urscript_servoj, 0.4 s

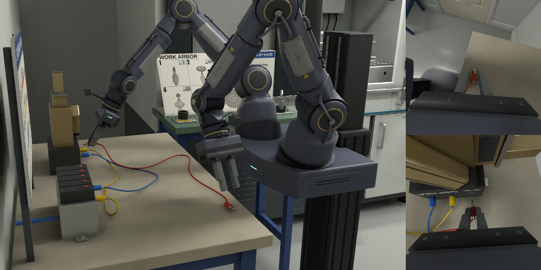R joints 8 40 -1 95 -45 16 26, 606 -279 906, 50 0 -87, 1 -100 0, 12. L joints -7 36 13 125 -59 66 168, 329 220 912, -9 49 -87, 98 17 0, 25. Torso joints 539. Base. Camera 753 1159 1344, -34 -90 -28, -94 35 1
servoj([0.1432, 0.7015, -0.0242, 1.6570, -0.7941, 0.2794, 0.4564]) # right
rq_move(226) # right
servoj([-0.1193, 0.6204, 0.2206, 2.1849, -1.0212, 1.1439, 2.9270]) # left
rq_move(196) # left
set_torso([0.539])
set_base([0.000, 0.000, 0.0000])

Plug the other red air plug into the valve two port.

servoj([0.1576, 0.7396, 0.0023, 1.5929, -0.7794, 0.3091, 0.4327]) # right
rq_move(254) # right
servoj([-0.1160, 0.7077, 0.1785, 2.1786, -1.0900, 1.0830, 2.9891]) # left
set_base([0.000, 0.000, -0.0002])
